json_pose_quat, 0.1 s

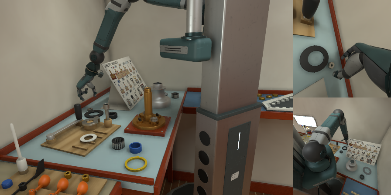R 471 457 91, 23 -25 -94, 24 95 -20, 34, tips 15 13 125, 15 80 126, 6 44 74. Base. Camera -624 671 408, 84 -45 -30, -48 -88 -4
{"arm": {"position": [0.471, 0.457, 0.091], "rotation": [0.128, 0.108, 0.979, -0.116], "gripper": 0.034, "thumb": [0.015, 0.013, 0.125], "index": [0.015, 0.080, 0.126], "middle": [0.006, 0.044, 0.074]}, "base": [0.000, 0.000, 0.000]}

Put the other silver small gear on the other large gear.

{"arm": {"position": [0.480, 0.456, 0.078], "rotation": [0.227, 0.055, 0.971, -0.057], "gripper": 0.033, "thumb": [0.015, 0.012, 0.125], "index": [0.015, 0.079, 0.126], "middle": [0.006, 0.044, 0.075]}}
